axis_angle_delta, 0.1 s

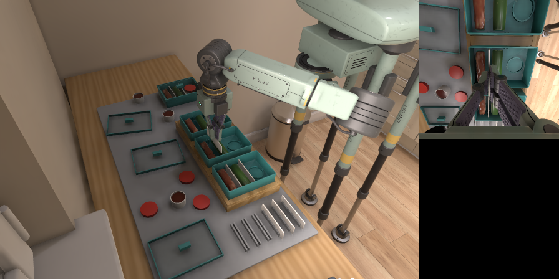R 598 31 121, 0 0 -100, -100 -1 0, 2. Base. Camera 897 640 715, -31 -67 -67, -90 43 0

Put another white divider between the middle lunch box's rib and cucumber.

position: 0.1 0.0 -0.5; gripper: 0.0
base: 0.0 0.0 0.0
